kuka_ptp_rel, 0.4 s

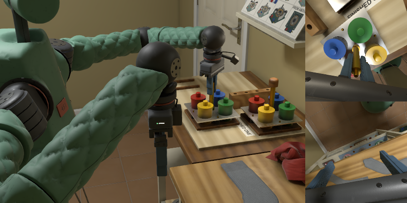R joints 114 86 -84 136 -67 109 -126, 447 -425 1124, 0 0 -100, 0 100 0, 110. L joints 77 56 -68 120 89 -103 -153, 659 256 973, 0 0 -100, -59 -81 0, 17. Torso joints 580. Base. Camera 436 -1180 1603, 0 91 -42, 100 -1 -4

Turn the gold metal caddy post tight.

R: PTP_REL {A1 -0.05, A2 0.09, A3 -0.03, A4 0.09, A5 -0.08, A6 -0.07, A7 -0.03}
L: PTP_REL {A1 -0.06, A2 -0.13, A3 -0.05, A4 -0.17, A5 0.11, A6 -0.37, A7 31.85}
L: GRIP(30.2)
SET_torso({t1 1.0})
